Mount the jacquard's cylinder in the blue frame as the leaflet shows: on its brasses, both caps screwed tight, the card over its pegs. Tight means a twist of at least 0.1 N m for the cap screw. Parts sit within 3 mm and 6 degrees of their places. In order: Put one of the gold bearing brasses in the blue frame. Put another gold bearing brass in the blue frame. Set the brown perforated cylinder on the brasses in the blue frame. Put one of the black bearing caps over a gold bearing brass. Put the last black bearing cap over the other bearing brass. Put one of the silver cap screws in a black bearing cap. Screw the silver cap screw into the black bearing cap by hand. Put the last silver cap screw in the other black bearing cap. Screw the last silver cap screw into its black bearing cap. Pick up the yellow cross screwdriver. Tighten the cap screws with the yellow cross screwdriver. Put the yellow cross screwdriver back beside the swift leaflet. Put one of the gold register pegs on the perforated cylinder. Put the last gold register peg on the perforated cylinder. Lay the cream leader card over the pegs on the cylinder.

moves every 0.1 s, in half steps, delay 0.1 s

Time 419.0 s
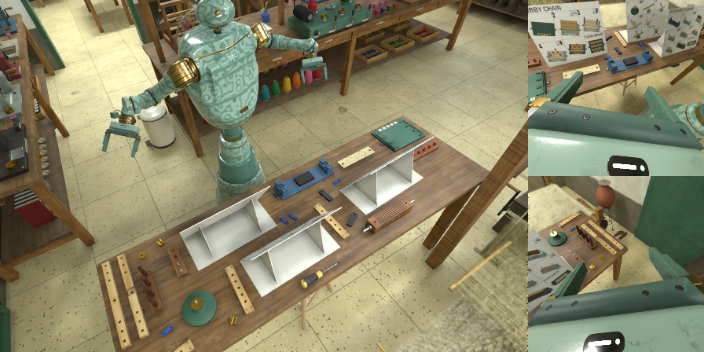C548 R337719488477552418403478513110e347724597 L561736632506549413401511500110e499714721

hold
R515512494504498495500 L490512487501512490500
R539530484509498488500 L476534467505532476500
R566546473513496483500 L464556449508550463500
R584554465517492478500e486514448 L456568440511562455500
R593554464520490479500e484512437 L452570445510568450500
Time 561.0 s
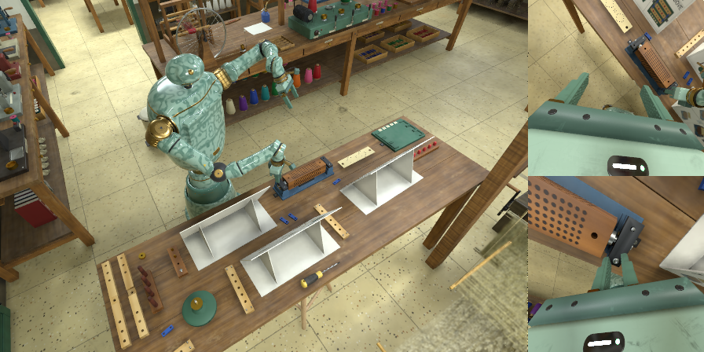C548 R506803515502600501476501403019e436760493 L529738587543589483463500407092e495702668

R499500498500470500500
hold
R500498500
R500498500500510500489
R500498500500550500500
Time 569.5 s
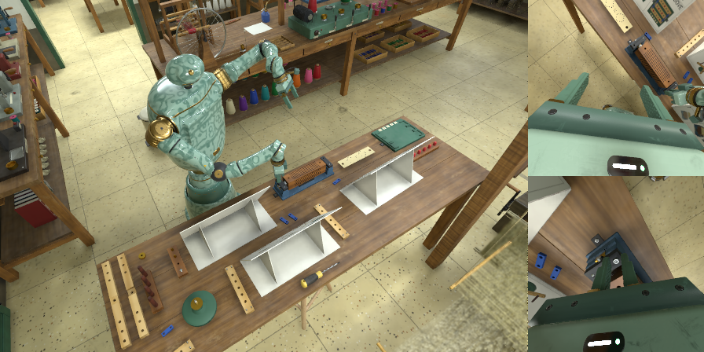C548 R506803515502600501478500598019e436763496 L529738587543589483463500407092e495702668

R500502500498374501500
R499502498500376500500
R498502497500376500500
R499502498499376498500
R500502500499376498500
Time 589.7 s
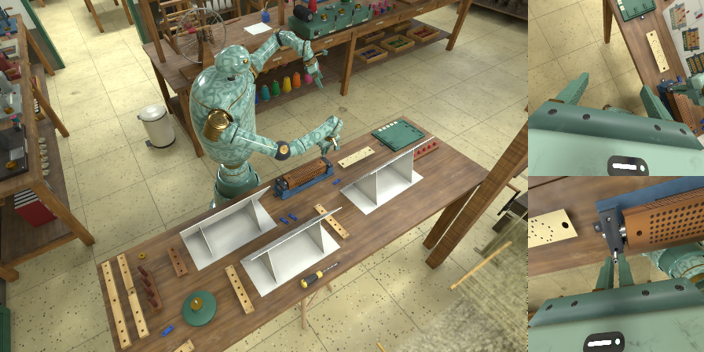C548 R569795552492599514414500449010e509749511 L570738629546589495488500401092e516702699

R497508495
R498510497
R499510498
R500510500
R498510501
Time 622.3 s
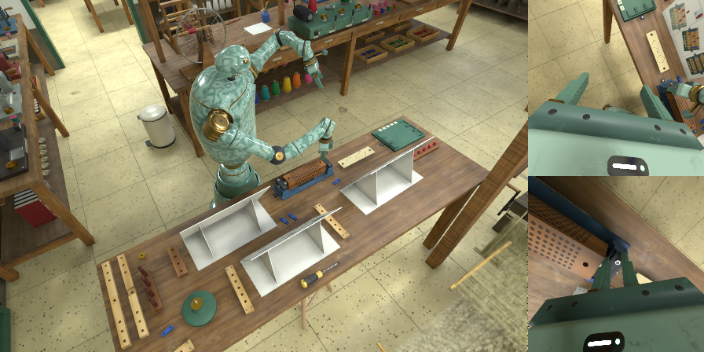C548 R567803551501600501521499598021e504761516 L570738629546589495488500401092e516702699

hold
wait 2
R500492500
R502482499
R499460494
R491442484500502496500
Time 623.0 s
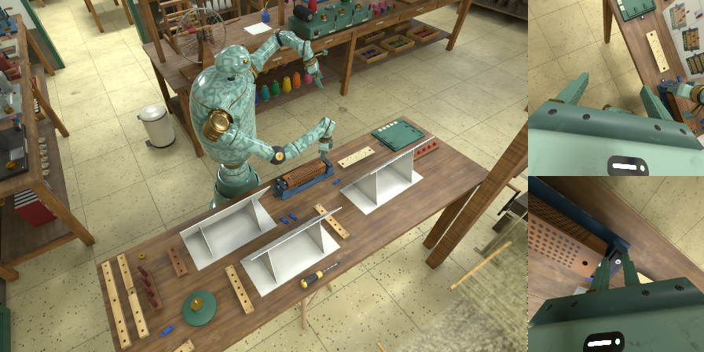C548 R568801551501600501521499598022e504760516 L570738629546589495487500401092e516702699

R483424466498506492500e502484443
R475416450497508490500e505460409
R472414440496508489500e504436391
R469412439496508489500e499420392
R468412442497508490500e494422406
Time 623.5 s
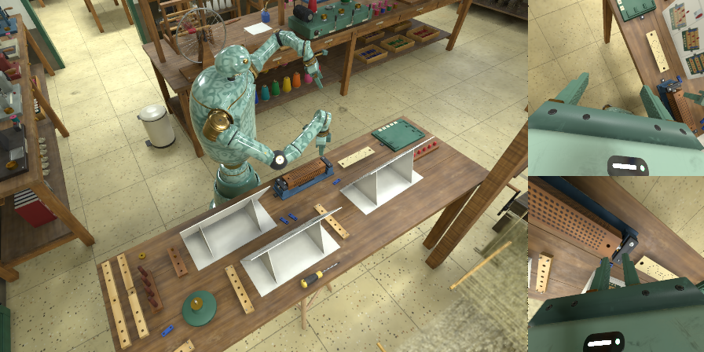C548 R563782541510599498525499597022e505753499 L570738629546589495487500401092e516702699

R468412442497508490500e489428421
R470412441497508490500e484432428
R469412439496508489500e477430432
R464416435496508489500
R462422432496508489500e457426430
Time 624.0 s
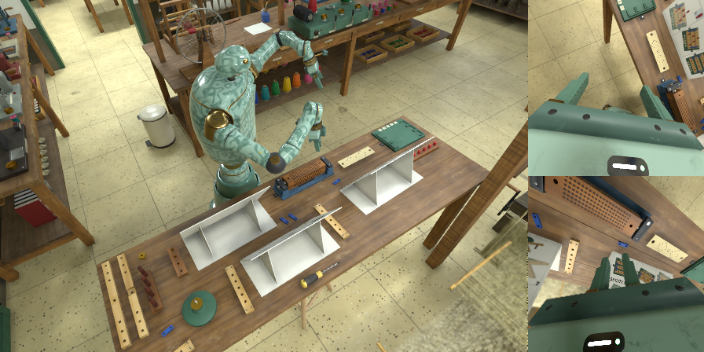C548 R555760526521598494531499595022e501735478 L570738629546589495487500401092e516702699

R458432425496508489500
R457442419496508489500
R453452412493508488500
R451460408493508488500e424484440
R447470406494508490500e417498444
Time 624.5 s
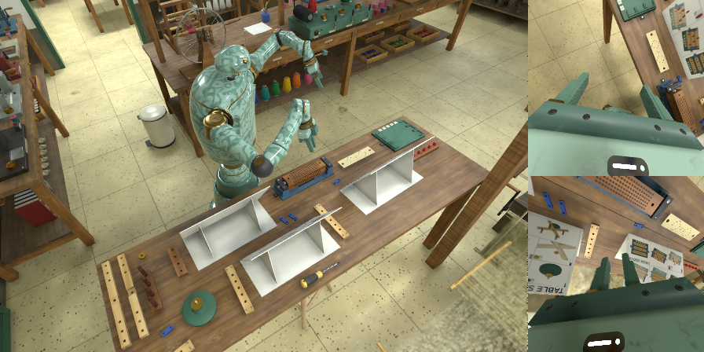C548 R545744506532594488538500593022e487721460 L570738629546589494487500401092e516702699

R447478406494508490500e413504451
R450484411494508490500
R455486422494508490500
R467488443496506493500
R480494465
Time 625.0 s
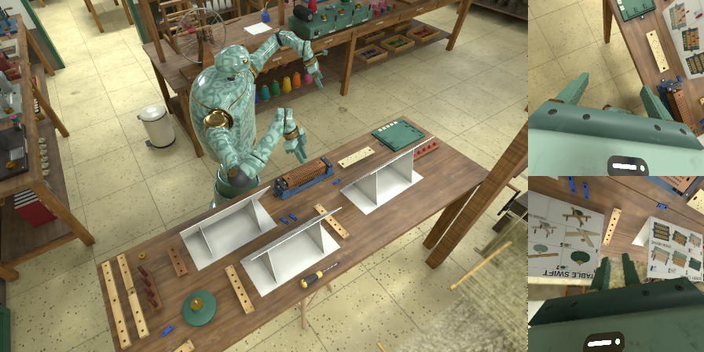C548 R532738483540589480544500590022e465722448 L570738629546589495487500401092e516702699

R493496483
hold
R499500498499500498500
hold
R498500501
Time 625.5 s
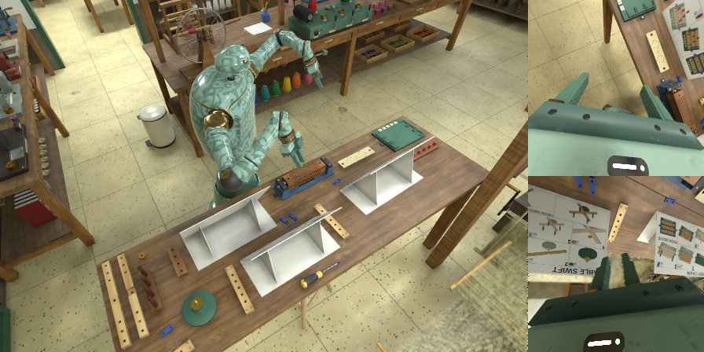C548 R530737479541589479545500589022e459722446 L570738629546589495488500401092e516702699

hold
L502498499
L504498495496500498500
L511496491494498494500
L518494487491498492500
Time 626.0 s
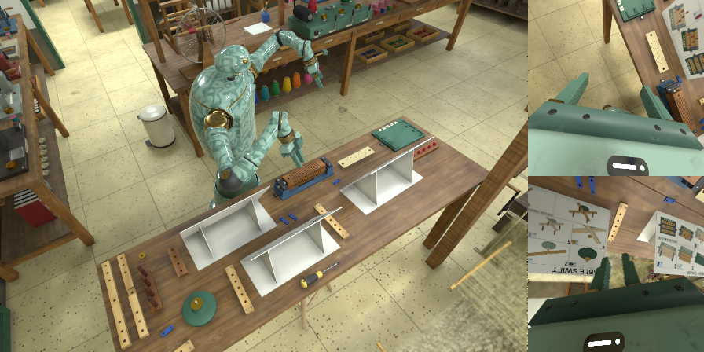C548 R529737479542588479545500589022e459722446 L570738629547588494487500401092e516702699

L527490482487498489500
L533488476484498484500e507520500
L538484473480498482500e509526499
L543480470476498479500e507524500
L549472469474498476500e507524500
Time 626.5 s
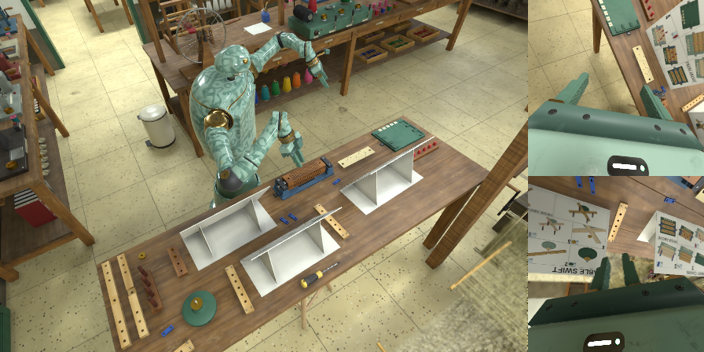C548 R529737479542588479545500589022e459722446 L577735624556581484489488401092e518705698

Re500502500 L554466469471500470500e505530501
L556460469469500467500e502534503
L557450474468502465500e500534504
L555446479469502463500e503540501
L555438484469502458500e501542502
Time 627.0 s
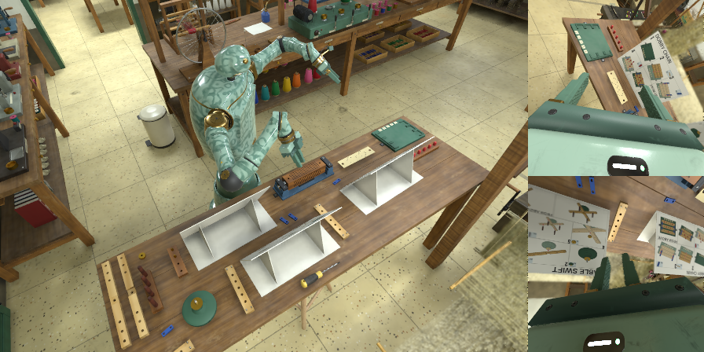C548 R529737479542588479545500589022e460722446 L591726615573559466483467407092e520712698

L551434491469504455500e496542505
L544430500470506453500e491544508
L536426509473508449500e488544507
L525426515479508448500e486546508
L515428526480510447500e483546507
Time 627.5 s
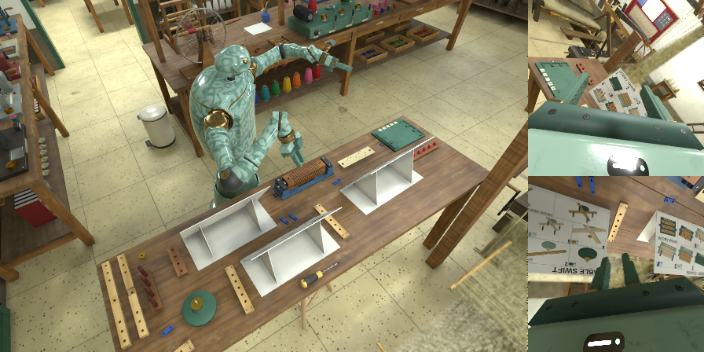C548 R529737479542588479545500589022e459722446 L604710613586516452464453420092e519723699

L503430533483510447500e478544510
L492434542489510449500e475542512
L479438547492512451500
L472448551496514454500
L467460554502514460500
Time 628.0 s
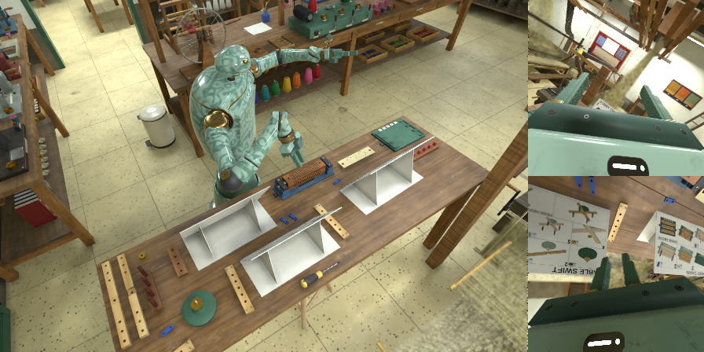C548 R529737479542588479545500589022e460722446 L604692622578472445438465430092e513733702

L463478556509514464500
L460496554518514471500e459524517
L461516553526512478500e460524514
L466536552532510488500e460520514
L470550557537508497500e458512515
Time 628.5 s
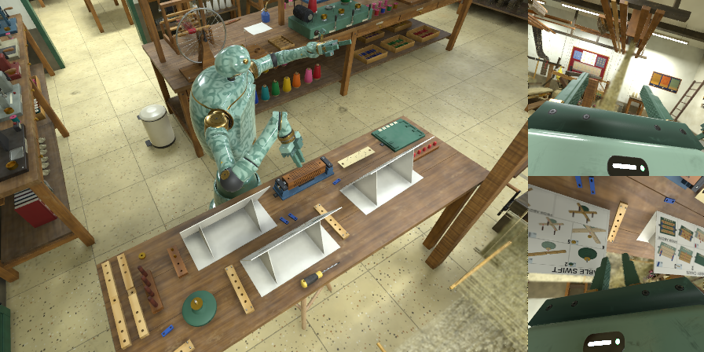C548 R529737479542588479545500589022e460722446 L595689637561459432424492436092e503740706

L476564558542506505500e458506515
L479572563544502512500e461498516
L480580569544498520500e459496517
L483582577543494526500e461492516
L482580585541490531500e462486515
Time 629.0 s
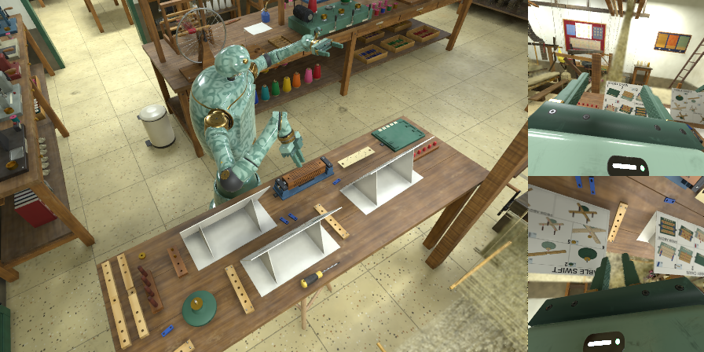C548 R529737479542588479545500589022e460722446 L589706653560490421421510439092e492742710

L480576588538488533500
L476570590535484535500
L474564591533482536500
L472554591528480537500
L470546587526480536500
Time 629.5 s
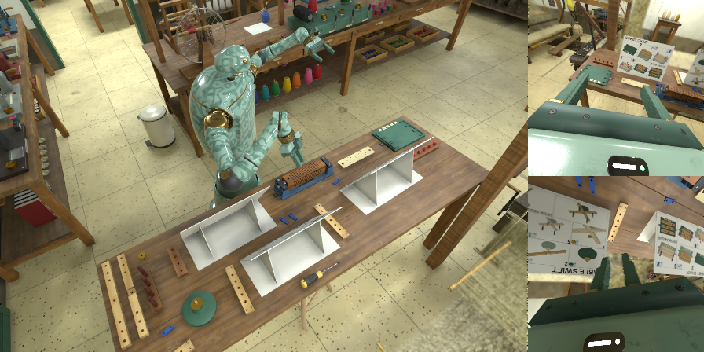C548 R529737479542588479545500589022e460722446 L583725676566532432426508433092e483739713

L468536581522478534500e480476509
L471528573517478529500e482476508
L471522565515480526500e481480507
L473516557513482522500
L476512546511484519500
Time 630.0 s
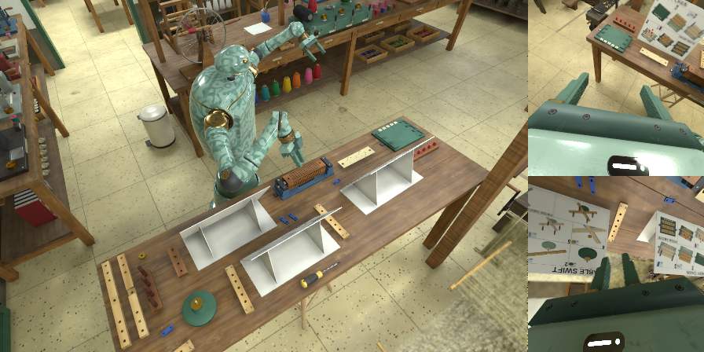C548 R529737479542588479545500589022e460722446 L576734696564560452438502421092e478734715

L482508536508486514500
L486504527504490511500
L489502518502494508500
L495500507502498503500
hold
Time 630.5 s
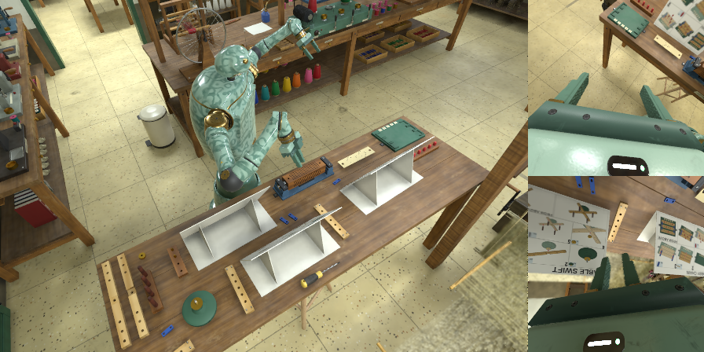C548 R529737479542588479545500589022e460722446 L571736705560570462447500415092e476732715

hold
hold
B500501497
B501502492
B501503486
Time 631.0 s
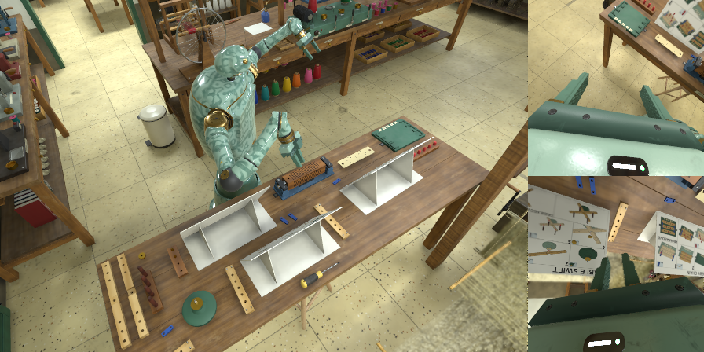C548 R529737479542588479546500589022e459722447 L572736705560571462446500416092e477732715

B501504481
B502506476
B503507470
B503508464
B503509459
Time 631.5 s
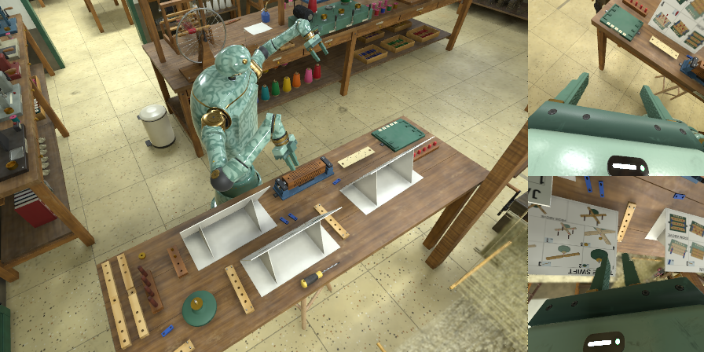C548 R521737474540588475553500585022e450722447 L583736696556571457439500420092e488732714

B504511455
B505512450
B505513445
B505514440
B506514436
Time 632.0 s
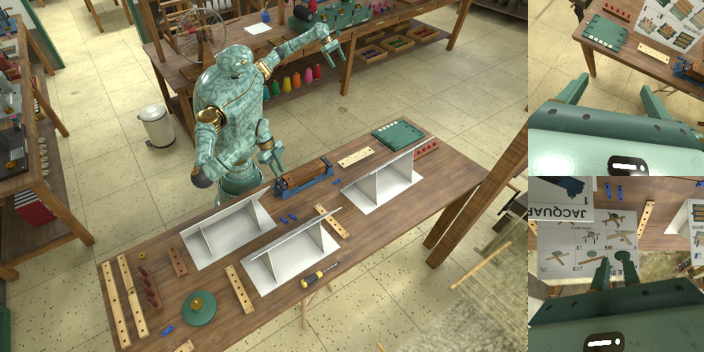C548 R504737465535588468567500574022e431722452 L605736673548571448426500432092e513732708

B506515433
B506516429
B507517425
B508518422
B508519420
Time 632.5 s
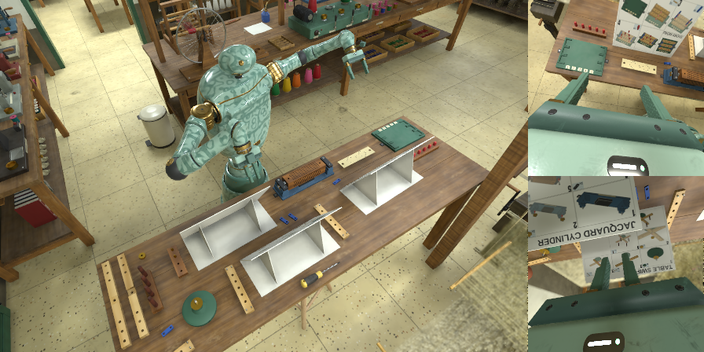C548 R478737459526588461584500555022e404722464 L627736635533571437412500453092e547732693

B507519417
B508519415
B508520413
B508520412
B508520411
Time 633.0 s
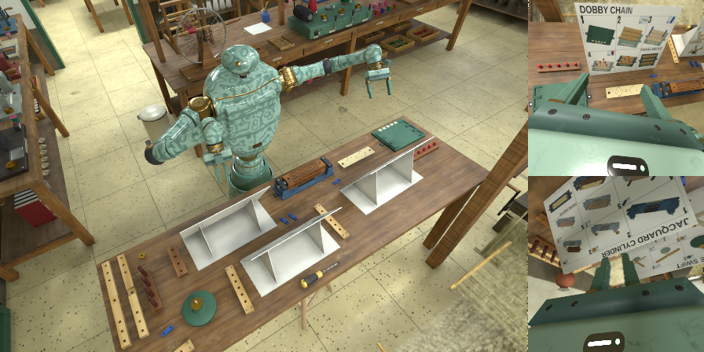C548 R445737461513588455596500527022e377722488 L641736583513571430402500482092e581732663

B509520411
B509521409
B509521409
B508520411
B509520410
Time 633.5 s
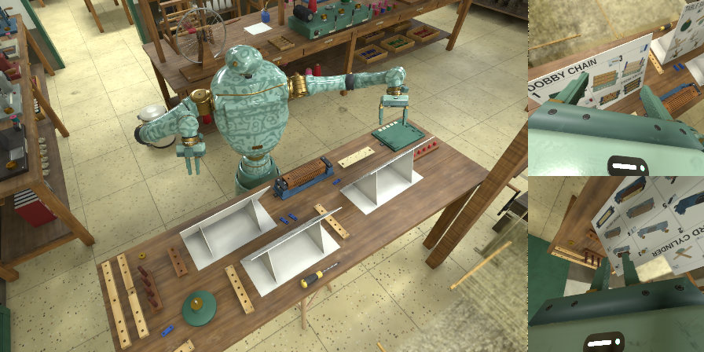C548 R413737473497588453600500495022e357722521 L637736526489571430401500515092e606732621

B509520412
B508520412
B508520414
B508519417
B507519419
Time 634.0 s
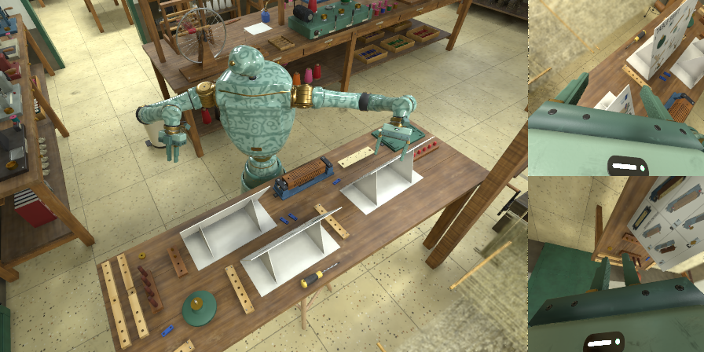C548 R387737495483588456593500464022e348722558 L617736475468571437411500545092e617732574

B507518422
B507517425
B507516428
B506516431
B506515435
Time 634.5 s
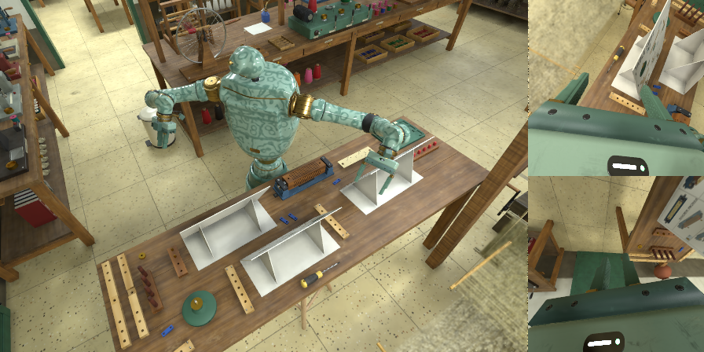C548 R371737519472588463580500440022e351722591 L586736437452571448426500568092e614732532

B506514440
B505513443
B504512447
B504511453
B504510458
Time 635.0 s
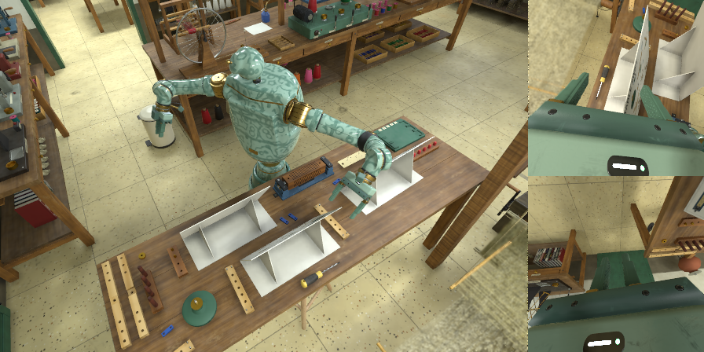C548 R363737540465588469565500424022e359722615 L557736416442571459442500581092e603732502

B503509463
B503507468
B502506473
B502505479
B501504485
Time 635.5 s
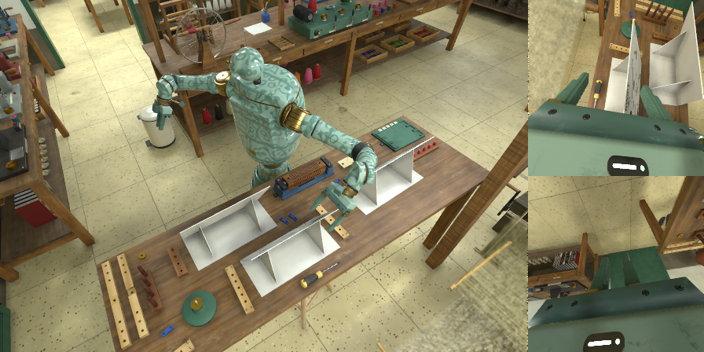C548 R361737553461588474556500417022e366722629 L538736406438571466452500588092e594732484

B501502490
hold
hold
hold
hold
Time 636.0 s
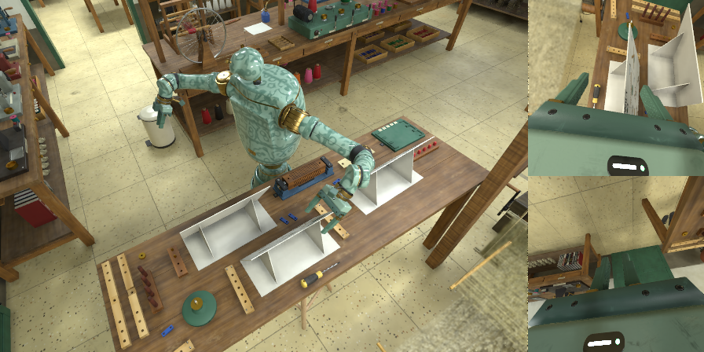C548 R361737555461588475554500416022e368722632 L534736404437571468454500589092e591732480

hold
R501488502e504464514 L501488502e497498499
R501474502e510430524 L502474503e495488496
R500462504e512420525 L504462502e495478496
R501466502e512438516 L503466501e496476498
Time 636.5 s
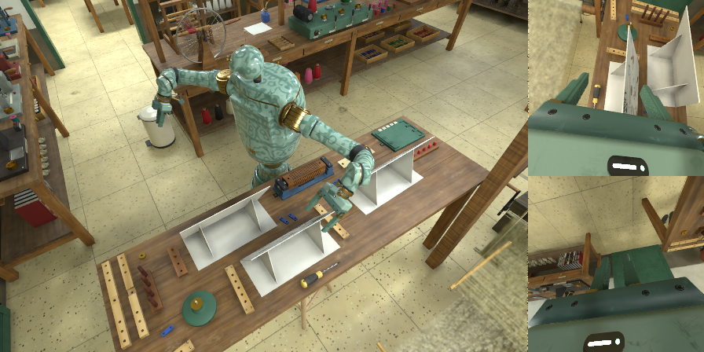C548 R361734555460588475554500416022e369715634 L535733404437571468454500589092e591731480

R498482501e508458509 L499482498
hold
hold
hold
hold
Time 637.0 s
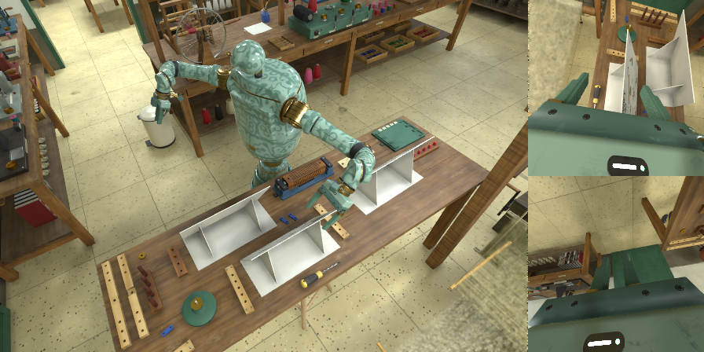C548 R361731555461588475554500416022e371706636 L535730404437571468454500589092e590728479

L504502500500500500486
L521520488498498504500
L539542475497496506473
L552564465496494509500
L553578464494494510495
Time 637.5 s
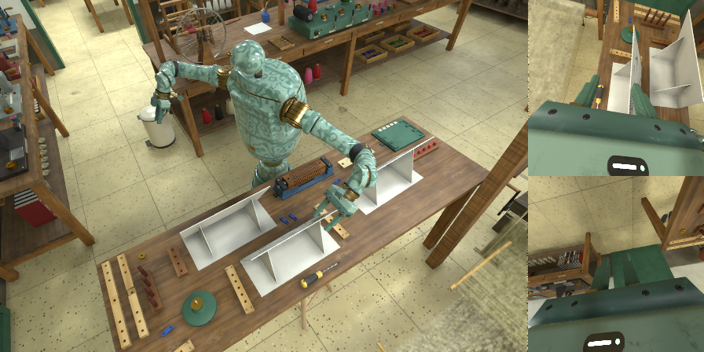C548 R361731555461588475554500416022e371706637 L540735401436568466453500588058e590730481

L547590470495494507500
L535594480
L522596487498498501500
L514598492e489542513
L507600496e485546514
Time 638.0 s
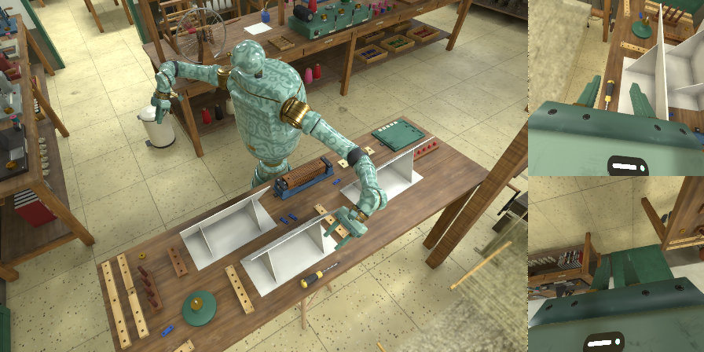C548 R361731555461588475554500416022e371706637 L549760395433564462450500587052e590739485

L503600501
L501596502
R500500500 L502592503
L500582504
L500572504
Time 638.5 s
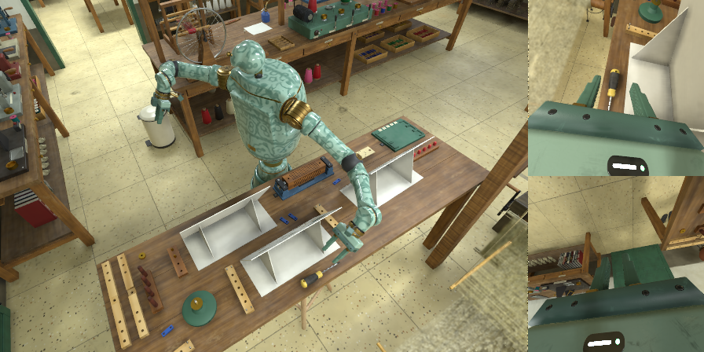C548 R361731555461588475554500416022e371706636 L549785395433564462450500587052e586750487

L499568505
L500564507
L500550507
L501536506
L501518502
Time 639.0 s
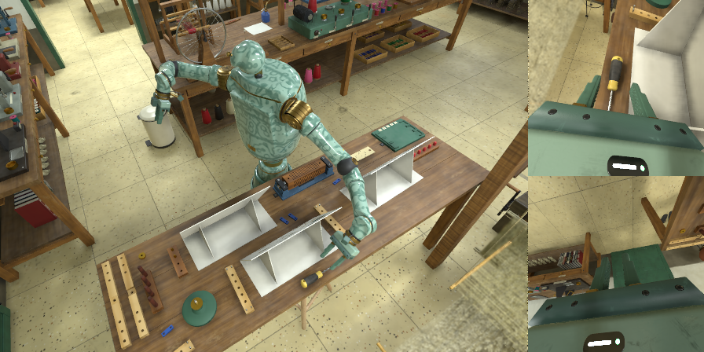C548 R361731555461588475554500416022e371706636 L549801396433564462450500587052e582756488

hold
hold
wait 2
L496522500496498505500e483522503
L492546498494498510500
L486560496494498513500
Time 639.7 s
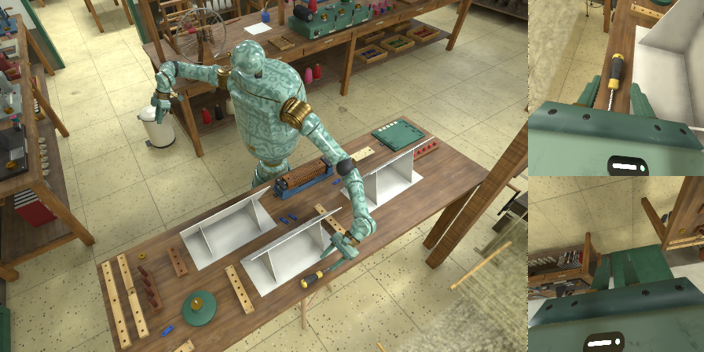C548 R361731555461588475554500416022e371706636 L549804396433563461450500587052e580758489

L485556495493498511500
L485548495
L486536492
L485526490498500501500
L486520492
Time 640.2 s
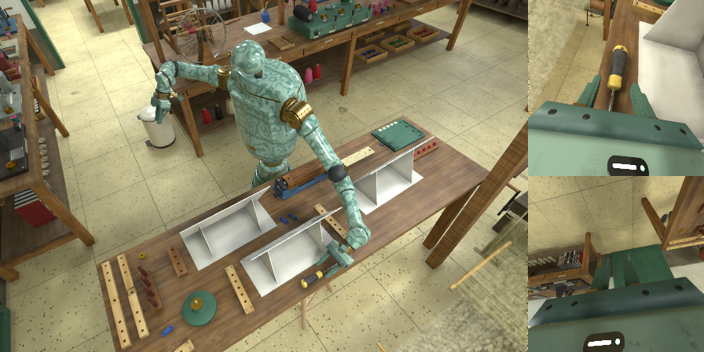C548 R361731555461588475554500416022e371706636 L545817395429556458449500586052e571763485

L491512496
hold
L500500500
hold
hold
L500498500500500500460
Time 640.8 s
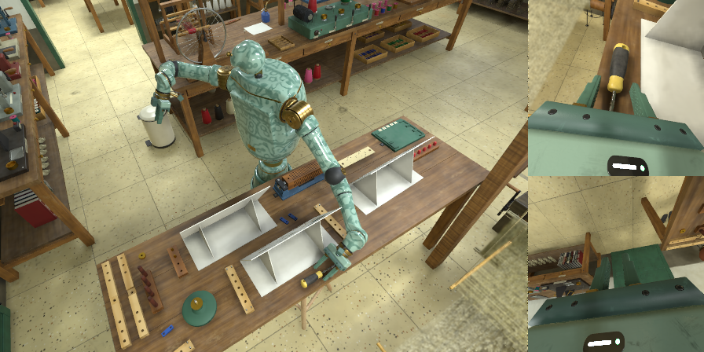C548 R361731555461588475554500416022e371706636 L542820394429556458449500586052e568764483

L501498502500500500460
L501498502500500500471
hold
hold
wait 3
L505486501
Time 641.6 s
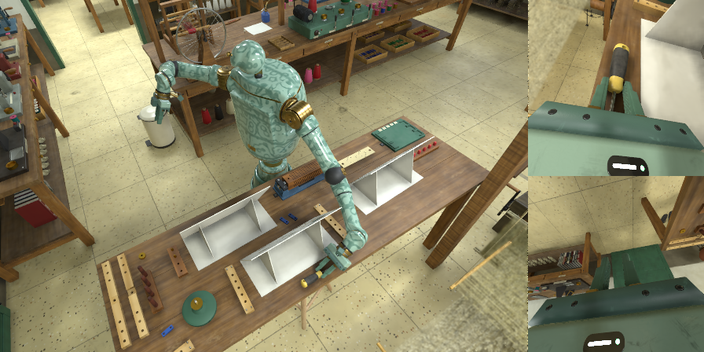C548 R361731555461588475554500416022e371706636 L543820394429556458449500586026e568764483

L514472504
L516464504
L514460504
L510456501
L508452498e518492508
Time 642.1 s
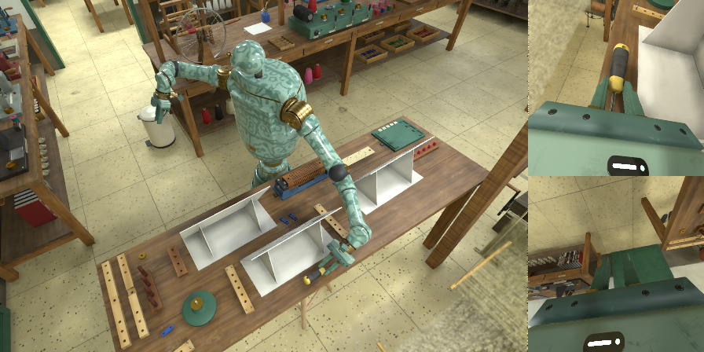C548 R361731555461588475554500416022e371706636 L546813394429556457449500586026e573762486

L505460497e512492505
L503472498e508494502
L503486501
hold
L500498500
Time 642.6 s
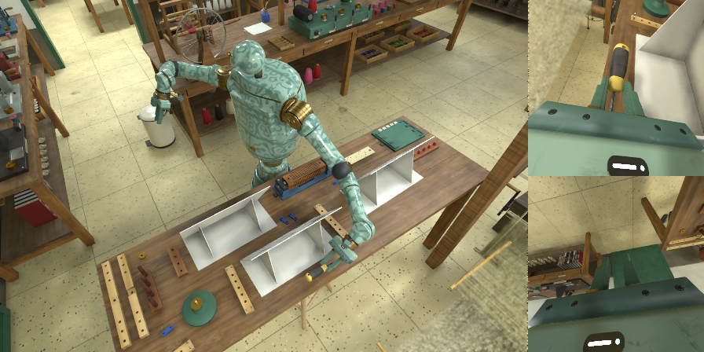C548 R361731555461588475554500416022e371706636 L547805394429556458449500586026e576760487

hold
L500498500
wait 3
L502468499
L503434498
L502410499
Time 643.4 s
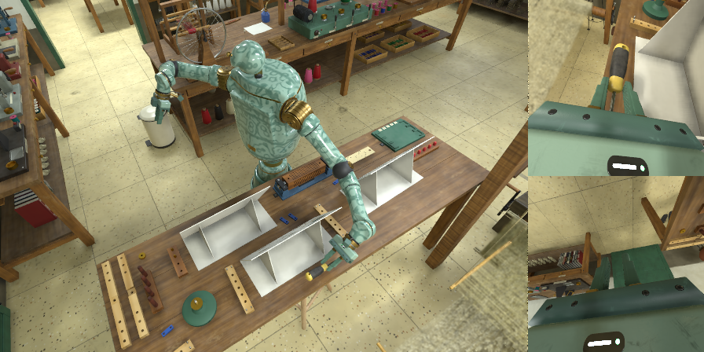C548 R361731555461588475554500416022e371706636 L547801393429556457449501586026e577760487

L500404500500502500500
L499394498e526468497
L499386498e522466494
L497382499
L494380501
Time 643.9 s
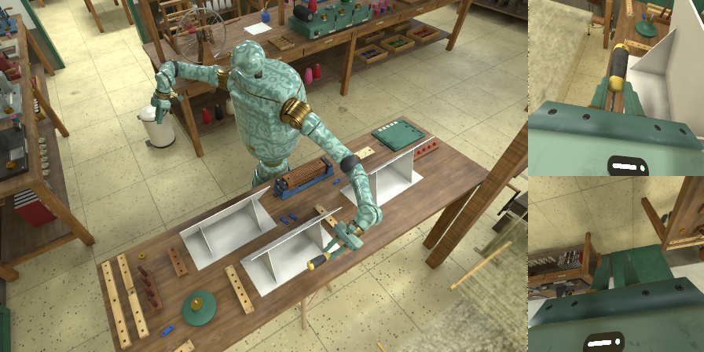C548 R361731555461588475554500416022e371706636 L547774393429556458449501586026e585752488

L486384504
L479390508501502502500
L465404516498512504500
L455424522495522507500
L446440527493530511500
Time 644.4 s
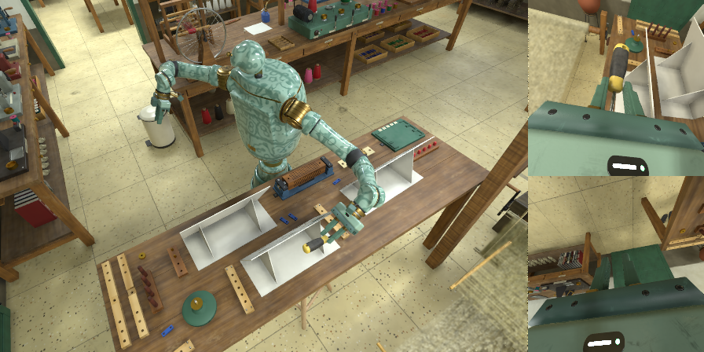C548 R361731555461588475554500416022e371706636 L542747395426555461454501589026e589741485

R502500499499500498500 L441452530493534511500
R511502491497504490500 L432460535491536512500
R520508483494510482505 L428464540491538512500
R527512475494514474500 L429470541490538511500
R532512472491516468500 L428472544493536511500
